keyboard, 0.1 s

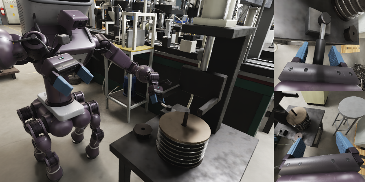R -171 215 486, 77 58 -27, -33 0 -94, 93. L 163 511 927, 20 67 -71, -73 -38 -57, 62. Camera 573, 2 43 90, 100 -6 0

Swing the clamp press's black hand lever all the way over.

L> a5 r1 s3 q2 j2
